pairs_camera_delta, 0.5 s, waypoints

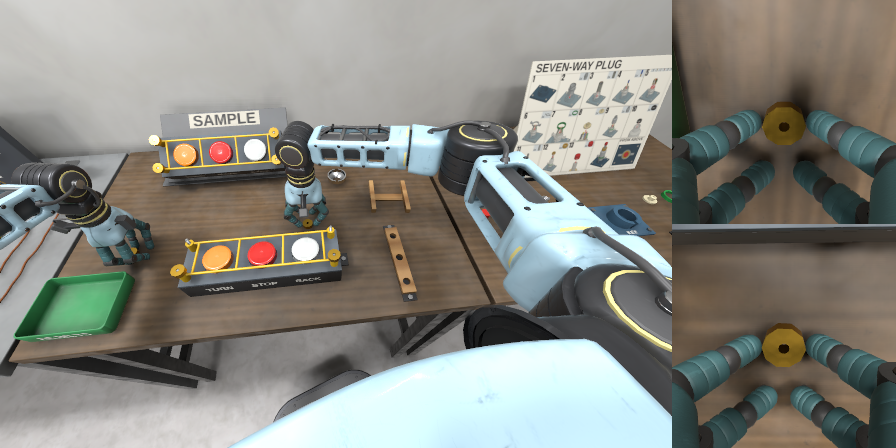R -75 -18 653, 0 60 80, -99 9 -7, 26, tips 18 -21 130, 19 21 130, -19 12 128, -19 -12 128. L -465 64 591, 0 59 80, -11 -80 59, 27, tips 19 21 130, 19 -22 130, -19 -14 129, -19 14 129. Base. Camera 528, 0 -60 -80

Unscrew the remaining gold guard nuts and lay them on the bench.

R: position x=+6 y=-34 z=-67 rotation rx=-0.1 ry=+22.0 rz=+29.7 grip=+8 thumb thumb_x=+0 thumb_y=-4 thumb_z=+0 index index_x=+0 index_y=+5 index_z=+1 middle middle_x=+0 middle_y=+12 middle_z=+3 ring ring_x=+0 ring_y=-11 ring_z=+2 | L: position x=+4 y=-31 z=-45 rotation rx=+0.1 ry=+23.0 rz=+30.8 grip=+8 thumb thumb_x=+0 thumb_y=+4 thumb_z=+1 index index_x=+0 index_y=-4 index_z=+1 middle middle_x=+0 middle_y=-10 middle_z=+2 ring ring_x=+0 ring_y=+10 ring_z=+2 | base forward=+0 left=+0 turn_left=+0.0
